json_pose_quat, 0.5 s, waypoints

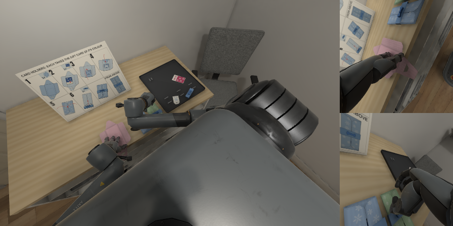R 469 -157 913, 4 -6 -100, 59 -81 7, 14, tips 17 25 108, 26 67 109, 6 44 74, -13 40 67. L 334 138 882, -17 40 -90, -87 36 33, 47, tips 71 -87 87, 34 -146 93, 6 -156 98, -22 -148 93. Base. Camera 99 -38 1529, 36 -28 -89, -61 -79 0
{"right": {"position": [0.469, -0.157, 0.913], "rotation": [0.036, 0.951, 0.308, 0.009], "gripper": 0.014, "thumb": [0.017, 0.025, 0.108], "index": [0.026, 0.067, 0.109], "middle": [0.006, 0.044, 0.074], "ring": [-0.013, 0.040, 0.067]}, "left": {"position": [0.334, 0.138, 0.882], "rotation": [0.035, -0.519, 0.825, 0.222], "gripper": 0.047, "thumb": [0.071, -0.087, 0.087], "index": [0.034, -0.146, 0.093], "middle": [0.006, -0.156, 0.098], "ring": [-0.022, -0.148, 0.093]}, "base": [0.000, 0.000, 0.000]}

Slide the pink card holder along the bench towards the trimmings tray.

{"right": {"position": [0.469, -0.165, 0.915], "rotation": [0.036, 0.952, 0.304, 0.008], "thumb": [0.018, 0.025, 0.108]}, "left": {"position": [0.333, 0.137, 0.881], "rotation": [0.028, -0.513, 0.826, 0.232], "gripper": 0.048, "index": [0.034, -0.145, 0.094], "middle": [0.006, -0.159, 0.091], "ring": [-0.022, -0.147, 0.093]}}
